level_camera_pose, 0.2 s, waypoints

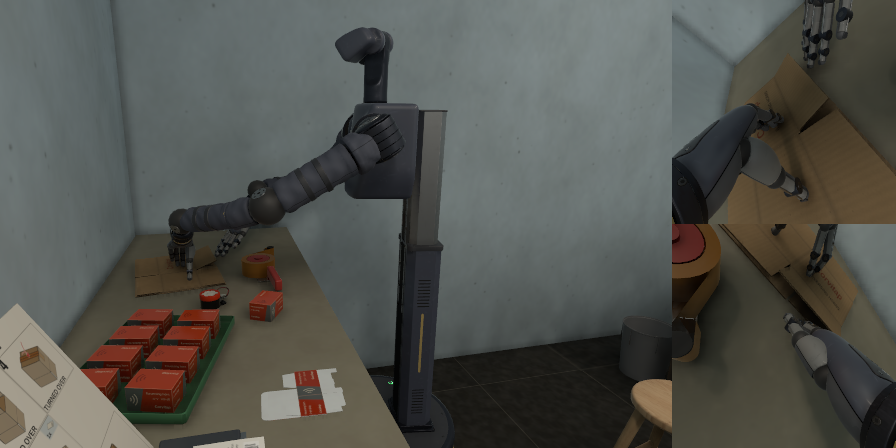R -325 498 1570, 18 98 13, -80 22 -56, 30, tips 55 104 74, 27 141 100, 5 155 100, -17 145 97, -39 122 87. L -471 498 1348, -3 100 5, 38 6 -92, 96, tips 15 12 123, 21 -106 124, 4 -106 125, -13 -107 122, -28 -104 102. Base. Camera 1320, 0 25 97, 100 -1 0
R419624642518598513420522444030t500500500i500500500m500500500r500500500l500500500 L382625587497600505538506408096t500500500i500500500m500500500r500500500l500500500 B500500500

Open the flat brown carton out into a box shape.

R414626641519597513421523444029t501500500i500500499l500502497 L383629587498600506537507407088t500477505m501510503
